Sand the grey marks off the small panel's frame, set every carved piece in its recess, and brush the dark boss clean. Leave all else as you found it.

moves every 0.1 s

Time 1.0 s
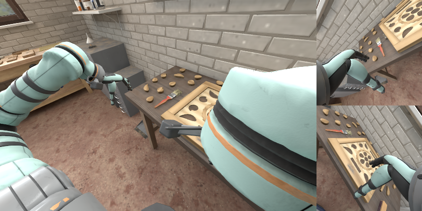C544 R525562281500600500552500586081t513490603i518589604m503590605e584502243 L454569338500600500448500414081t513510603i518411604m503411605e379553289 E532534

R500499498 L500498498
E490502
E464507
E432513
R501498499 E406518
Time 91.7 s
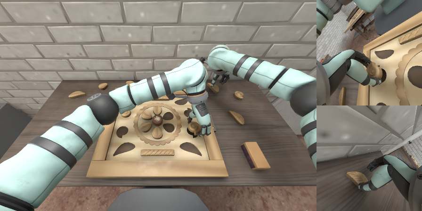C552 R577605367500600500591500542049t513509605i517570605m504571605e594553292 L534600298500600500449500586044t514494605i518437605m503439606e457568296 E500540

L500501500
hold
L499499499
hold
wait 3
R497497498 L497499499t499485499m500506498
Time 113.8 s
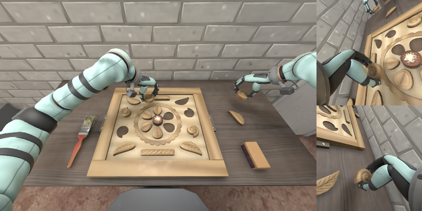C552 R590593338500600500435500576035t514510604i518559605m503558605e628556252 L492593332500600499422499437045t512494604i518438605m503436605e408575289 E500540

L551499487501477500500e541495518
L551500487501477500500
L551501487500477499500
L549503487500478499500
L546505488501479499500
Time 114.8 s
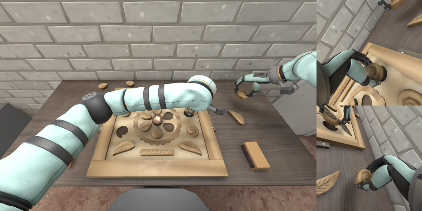C552 R590593338500600500435500576035t513510604i518559605m503558605e628556253 L533599323500600500475500403045t512494604i518438605m503436605e452569297 E500540

L500503499
hold
hold
L499498498
hold
L499499499t502485499i499511498
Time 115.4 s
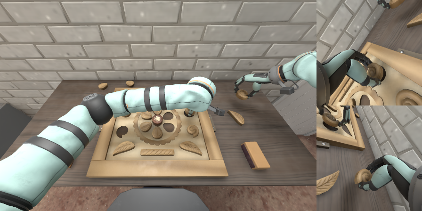C552 R590593338500600500435500576035t512510604i518559605m503558605e628556252 L533600323500600500475500403045t512494604i518438605m503436605e453569296 E500540

L499502500
L499505500
L498507500
L498507500
L499506500
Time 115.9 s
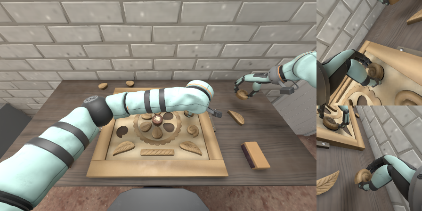C552 R590593338500600500435500576035t512510604i518559605m503558605e628556252 L533604323500600500475500403045t513494604i517438605m503436605e452571296 E500540

L499505499
L499502499
L499501499
hold
hold
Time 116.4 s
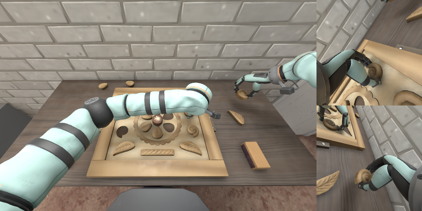C552 R590593338500600500435500576035t512510604i518559605m503558605e628556252 L533606323500600500475500403045t513494604i517438605m503436605e452573296 E500540

hold
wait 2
L498499499t500485499m501504499
hold
hold
Lt500488499i499508498m500503499
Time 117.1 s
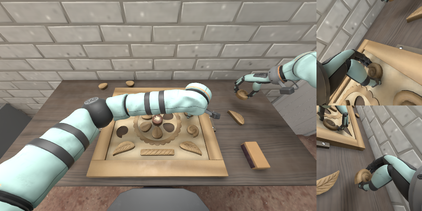C552 R590593338500600500435500576035t512510604i518559605m503558605e628556253 L533606323500600500475500403045t513494604i518438605m504436605e452573296 E500540

L499498499t500496500i500503500m500501500
L499497499t500501500i500499500m500499500
Lt500501500i500499500
L499495499t500502500i500498500m500498500
L498493499t500502500i500498500m500497500
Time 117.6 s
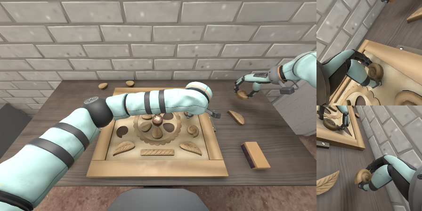C552 R590593338500600500435500576035t512510604i518559605m503558605e628556252 L533605323500600500475500403050t513497604i518435606m504434605e452572296 E500540

L496488500t500505500i500493500m500493500
L493483503t500503500i500490500m500492500
L485481508500499500500t500500501
Rt501515498 L476481514t500497500
L465482522501498500500t500496500
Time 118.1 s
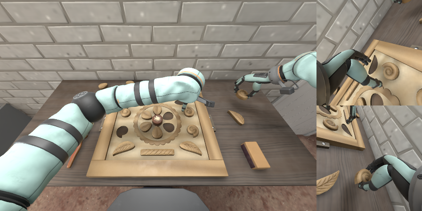C552 R590593338500600500435500576035t513510604i518559605m503558605e628556253 L524596329500600500476500403060t513498605i518425606m504426605e447568298 E500540

L455485528500497500500
L448490533500496500500
L445494535500497500500
L443496536500497501500
L443498536500496501500
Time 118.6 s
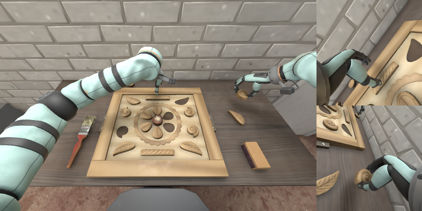C552 R590593338500600500435500576035t513510604i518559605m503558605e628556252 L495593348500600500483500402058t513496604i518425606m504426605e425567297 E500540

L444501536500496500500
L444503536501496500500
L447506534501497500500
L452509530501497500500
L460513525501497500500
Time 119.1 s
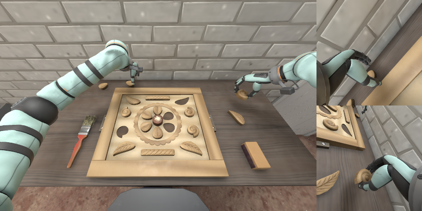C552 R590593338500600500435500576035t513510604i518559605m503558605e628556252 L466597367501600500489500401058t513496604i518425606m504426605e412568292 E500540

L469515519500498500500
L479514512
L489512506
L495508502
L498504499
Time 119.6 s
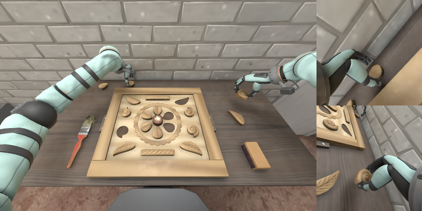C552 R590593338500600500435500576035t513510604i518559605m503558605e628556252 L458604372500600500490500400058t513496604i518425606m504426605e410571291 E500540

hold
L500499499
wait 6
L499498498
hold
hold
L499499500500501500500t500497500i500501500m499503500
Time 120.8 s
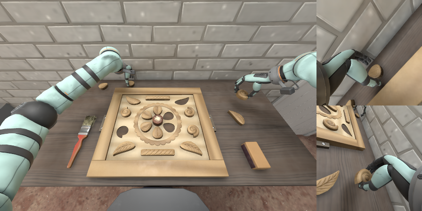C552 R590593338500600500435500576035t513510604i518559605m503558605e628556252 L458604372500600500490500401058t513496604i518425606m504426605e410571291 E500540

L499500501500502500500t500495500i500504500m499505500
L499500501501503500500t500495500m500505500
L499500501501503500500t500496500i500504500
L499500501500503500500t500499500i500499500m500501500
L499501501500503500500t500495500i500503500m500501500
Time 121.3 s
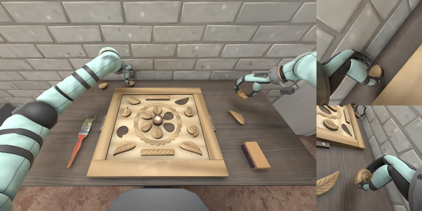C552 R590593338500600500435500576035t513510604i518559605m503558605e628556253 L458605374500600501484501401048t513491604i518429606m503433605e410571291 E500540

R499499499 L499504501t500490499i500506499m500503499
L499508500t500487498i500509499m500503499
L499509500499500500500t500503500i500500499m500497500
L499508500i500497501m500495501
L499506499t500510501i500496501m500493501
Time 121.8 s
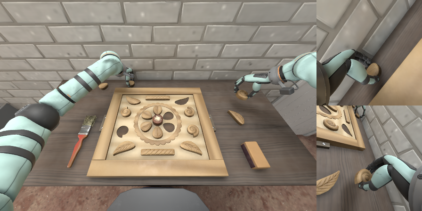C552 R590593338500600500435500576035t513510604i518559605m503558605e628557253 L458609374500600501484501401043t513488604i518432605m504434605e411573291 E500540

L499504500m500494500
Lt500501500
hold
Lm499495500
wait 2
Lt500494500i500505500m500504500
Lm500505500
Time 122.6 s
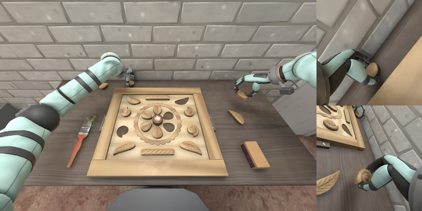C552 R590593339500600500435500576035t513510604i518559605m503558605e628557253 L458610374500600501484501401042t513488604i518434606m504434605e410574290 E500540

Li500505500m500505500
Lt500501500i500506500m500505500
Lt500497500i500503500m500501500
Lt500491499i500505499m500502499
Rt502515498i499491498m501493497 Lt501484497i500507498m500503498
hold
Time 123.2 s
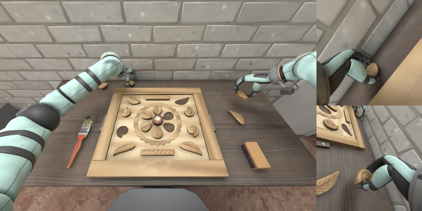C552 R590593338500600500435500576035t513510604i518559605m503558605e628556252 L458610374500600500484500401037t513486604i518437606m503437605e411573290 E500540

Lt501485497i499509498m500505499
Lt501486498
hold
Rt499516498
hold
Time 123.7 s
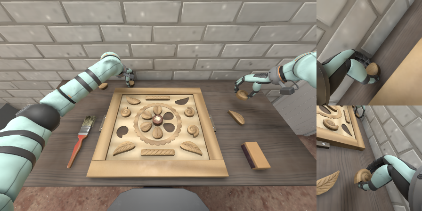C552 R590593338500600500435500576035t514510604i517559605m504558605e628556252 L458610374500600500484500401036t513485604i517437605m503437605e411573290 E500540

L500497498
L500494498
L500488498
L500482497
L505477491
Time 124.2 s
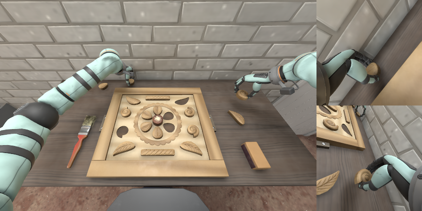C552 R590593338500600500435500576035t513510604i517558605m504558605e628556252 L458606373500600500484500401036t513485604i517437605m503437605e410572291 E500540

L511473482500501500500
L518473472
L526478462500501500500
L533484454499502500500
L537489448499502500500
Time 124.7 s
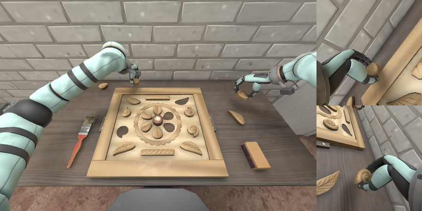C552 R590593338500600500435500576035t513510604i517558605m504558605e628556252 L471594357500600501481501402036t513485604i517437605m503437605e408568291 E500540

L539494445499502500500
L539497444
L540499444499502499500
L540502444
L538503445499502500500t500486498
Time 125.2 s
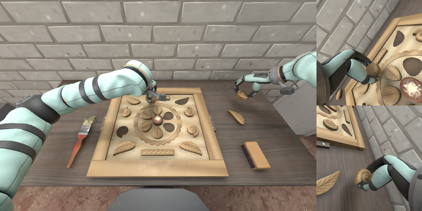C552 R590593338500600500435500576035t513510604i517558605m504558605e628556252 L493593327500600501479501402036t513485604i517437605m503437605e416567294 E500540

L536505448499502500500
L531507456499502500500
L524509465e528503504
L517509475
L510508484
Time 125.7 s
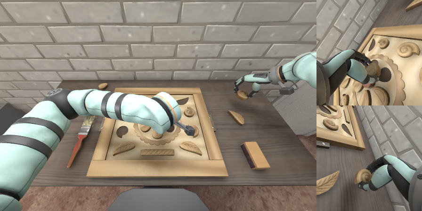C552 R590593338500600500435500576035t513510604i517558605m504558605e628557253 L509598306500600500476500403036t513485605i517437605m503437605e431566298 E500540

L504506491500501500500
L501503496
L499501498
L499500499
hold
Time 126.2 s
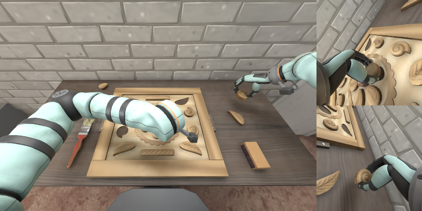C552 R590593338500600500435500576035t513510604i517558605m504558605e628557253 L510601304500600500475500403036t513485605i517437605m503437605e433567298 E500540

hold
L498501498500503499500
L498505497500506499500
L498507497500505500500
L498507498500504500500
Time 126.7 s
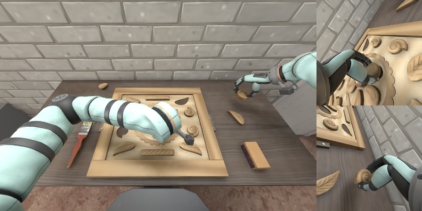C552 R590593338500600500435500576035t513510604i517558605m504558605e628557253 L510603303500600500469500405036t513485605i517437605m503437605e431571297 E500540

L499506498
L499505499
L499503499t499486497
hold
L499499499
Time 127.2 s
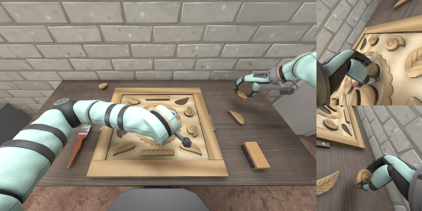C552 R590593338500600500435500576035t513510604i517558605m504558605e628557253 L510606303500600500468500405036t512485604i517437605m503437605e430574296 E500540

hold
hold
R494498497 Lt500493499i500505499m500503499
R487498495 L499498499t500500501i500500501m500501500
R477498493500501500500 L499497499t500501500i500499500m500499500
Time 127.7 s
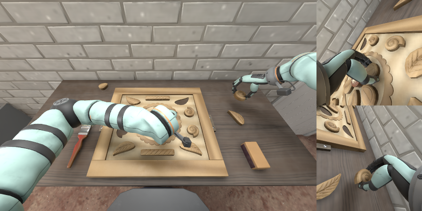C552 R586593337500600500435500576035t513510604i517558605m504558605e628556252 L510606303500600500468500405038t512487605i518436606m503437605e429574296 E500540

R467498490 L499496498t500501500i500498500m500498500
R457498487500502500500 L499495498t500501500i500498500m500497500
R450498485 L499494499t500502500i500497500m500497500
R446498483500502500500 L497489501500499500500t500507500i500492500m500492500
R444498483500502500500 L493484504500498500500t501507500m500492500
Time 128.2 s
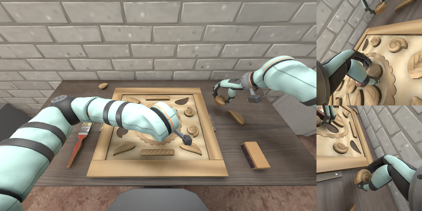C552 R561593329501600500438500579035t513510604i517558605m504558605e626557257 L509602304500600500469500405049t512491605i518430606m503430605e430571297 E500540

R443498483500502501500 L484481509500495500500i500494500
R443498482500502501500 L474480516500492500500
R443498482500502500500 L463483525500488500500e470489496
R443498483500502500500 L453486533500484500500e463492492
R442499483500502501500 L445490538500482500500e460493488
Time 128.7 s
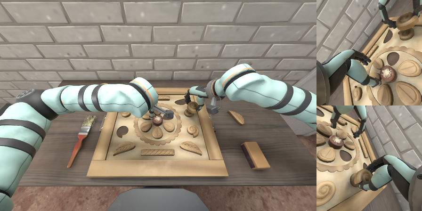C552 R529593320501600500441500581035t513510604i517558605m504558605e614562275 L490594317501600500490500400057t513495605i518426606m503426605e416564295 E500540

R443499483500502501500 L442494540500481500500e461496485
R444498483500502501500 L441496541501480500500e466498484
R443498482500502501500 L441498541501480501500e471498484
R443498482500502500500 L441499541500480501500e477499486
R444498483500503500500 L441499542501480501500
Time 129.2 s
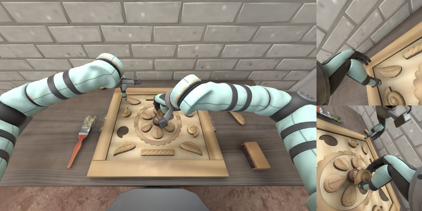C552 R498593311501600500445500583035t513510604i517558605m504558605e587563294 L457593341501600499528499404057t513495605i518426606m503426605e398561286 E500540

R444500483e441500519 L441502542501480500500
R445501482500502501500e442501513 L442504541501480500500
R449503483500502501500e445501507 L446507538501481501500
R454506485500502501500 L452509535501483501500
R462508487 L461513529501486501500
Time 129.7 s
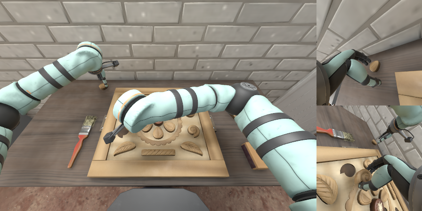C552 R470596302501600501448500586035t513510604i517558605m504558605e556562301 L427597362501600499560499420057t513495605i518426606m503426605e395562284 E500540

R471509490500501501500 L470516522501490501500
R483508494 L482514514501493501500
R492507496 L492512507501496501500
R497504498 L498509502
R500502499 L501505500
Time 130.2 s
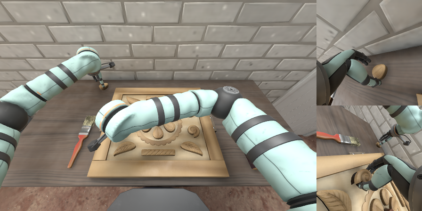C552 R462600299500600500449500586035t513510604i517558605m504558605e546564299 L419605368501600500567499426057t513495605i518426606m503426605e397565285 E500540

L501501499
hold
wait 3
L502498499
R502498499 L503498499
hold
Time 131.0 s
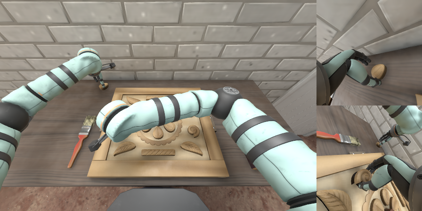C552 R462601300500600500449500586035t513510604i517558605m504558605e546564299 L419605368500600500567500426057t513495605i518426606m503426605e397565285 E500540

hold
hold
R501502499500501500500 L502502499500502500500t500496500i500504500m500505500
R500506500 L502507499500504500500
R500507500500501500500 L502508499500504500500m500505500
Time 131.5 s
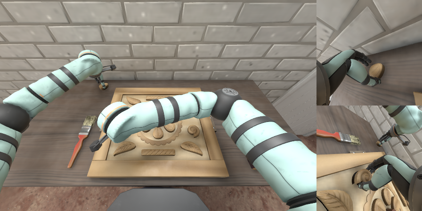C552 R462603300500600500450500586035t513510604i517558605m504558605e546565299 L420608368500600500564500423050t513492605i518429606m503430605e397566284 E500540

R500507499 L501507499t500496500i500504500m500505500
R501506499 L501505498500501500500i500504500m500505500
R501504499 L501503498t500496500i500504500m500505500
R501502498 Lt500496500i500505500m500505500
R501501498 Lt500496500i500505500m500505500
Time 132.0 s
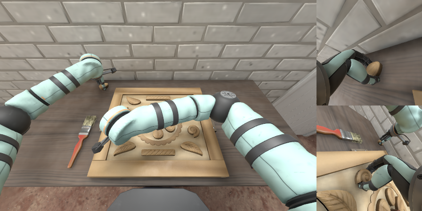C552 R462606300500600500450500587035t513510604i517558605m504558605e546568298 L420610368501600500563499422039t513488605i518435606m503437606e397568284 E500540

R501500499m500494498 Lt500500499i500506500m500503500
Lt500501500i500506500m501500500
Lt500497499i500502499m500502499
Lt500490499i500503499m500503499
Rt501512499i500493498m500495499 Lt500489499i500503499
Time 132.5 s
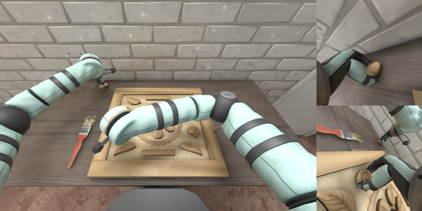C552 R462606300500600500450500587035t513510604i517558605m503558605e546568298 L420610368501600500563499422037t513488604i518438605m503439605e397568284 E500540

R501499499t500504500i500498500m500498500 L501495499t500489499i500505499m500503499
R501498499t500499500i500501500m500501500 L501491499i500506499m500504499
Rt500499500i500502500 L502484498500501500500t501490499
R501497499t500499500i500502500m500502500 L504478497500503500500
R501495499t500498500i500503500m500503500 L509474494500508501500m501504499
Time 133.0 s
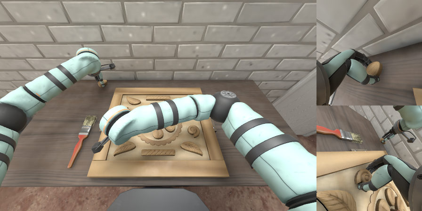C552 R462606300500600500450500587040t513508605i517561605m503560605e546568298 L421603367500600500560500420036t513487604i518438605m503439605e396565284 E500540

R502493499t500495500i500507500m500507500 L515472491500515500500
R504489499t500495500i500511500m500511500 L522475487500522500500
R508484499500498500500t500498500 L528480483500529500500t500489499i499507499
R518481501500495500500t500502500 L534486480500534500500t501487498m500505499
R530480503500492500500t500503500 L538491478500538500500t501486498i499508499
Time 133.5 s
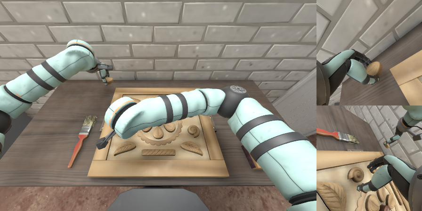C552 R468598301500600500445500584054t513505605i518572605m503571605e551564300 L436593359500600500511500401036t513487605i517438605m503438605e391562280 E500540

R544483504500489500500 L539495477499540499500i500508498
R555486506500486500500e564507494 L540498477499540499500i500509498m500506498
R563490507499483500500e572511485 L540499478500540499500
R566494507499482499500e575510476 L539499478500540499500
R565496508500483499500 L538499477500539500500
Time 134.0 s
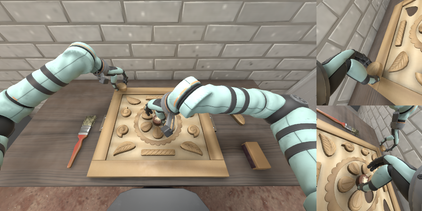C552 R499593305500600500423500564053t513506605i518572605m503571605e585566294 L457592347500600500439500421036t513487605i518439605m503439605e390566279 E500540

R563498507500483500500 L538499477499539500500
R561499506500483500500 L539498477499540499500
R560499507500484499500e547498458 L539499478499540499500
R558500507499485499500e538496460 L538499478500540500500
R557500507499485499500e532493462 L538499477500539500500
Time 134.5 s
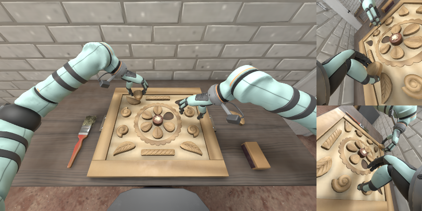C552 R532593310500600500407500538053t513506605i518572605m503571605e616565272 L478593336500600501401500485036t513487605i518439605m503439605e401569287 E500540

R559499507500484500500e525493465 L538498477499539499500
R562499507500483500500 L538498478499539499500
R564502508499483499500 L538500478500539500500
R565504508499483499500 L537501478500539500500
R563507507500483499500 L534504479500536500500
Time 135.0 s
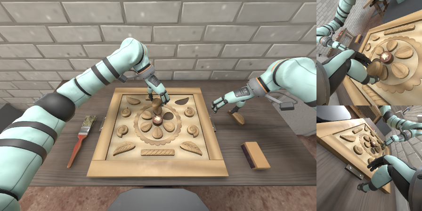C552 R566594314499600500400499506053t513506605i518572605m503571605e627561255 L499593324500600500418500557036t513487605i518439605m503439605e423568296 E500540

R558510507500484499500 L531506481500533500500
R548513505500487499500 L525507484500527500500
R537515503500490499500 L519508487500521500500
R523515502500493499500 L511508491501513500500
R513513501500496499500 L505507495501507500500
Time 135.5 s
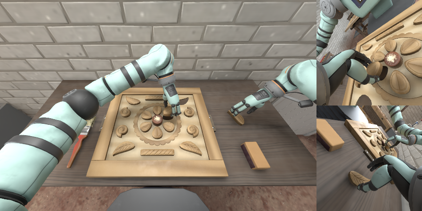C552 R587602317499600500401499486053t513506605i518572605m503571605e627562253 L510599317500600500448500585036t513487605i518439605m503439605e441567298 E500540

R505508500 L501505498
R501504499 L500502499
R499502498 L499500498
hold
hold
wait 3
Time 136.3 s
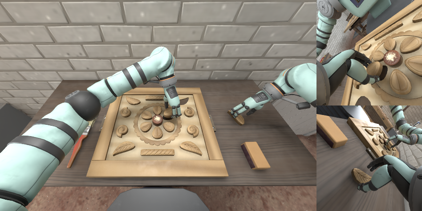C552 R588605317500600500401500485053t513506605i518572605m503571605e627563253 L511600317500600500449500586036t513487605i518439605m503439605e443568298 E500540

R498498499 L497499499
R497498499 Lt500486498m501505499
hold
hold
R498503499500499500500i500499500m500499500 L498502499500502499500
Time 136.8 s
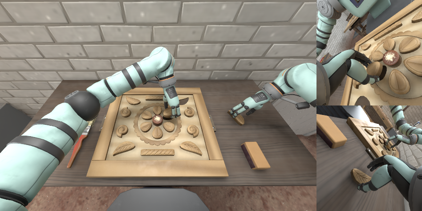C552 R588605317500600500401500485053t513506605i518572605m503571605e627564253 L510600317500600500449500586036t513487605i518439605m504439605e442568298 E500540

R497508499t500505500i500495500m500495500 L498506499500503499500
R497509499 L498507500500502500500
R498508499i500495500m500495500 L498507499500502500500
R498506499500499500500t500504500i500495500m500495500 L498506499
R499503499t500504500i500495500m500495500 L499505499
